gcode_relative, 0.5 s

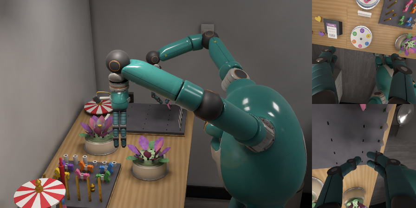R 362 -444 145, -21 6 -98, -98 -2 21, 13, tips 0 -15 145, 12 14 147, -12 14 146. L 489 375 440, 0 1 -100, 0 -100 -1, 126, tips 0 75 145, 12 -74 147, -12 -74 147. Base. Camera 344 1600 1148, 2 -89 -45, -100 -2 -2

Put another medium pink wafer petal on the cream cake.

T1 G91 G1 X-0.1 Y-115.1 Z-24.0 A-2.6 B7.8 C-5.4 S12.8
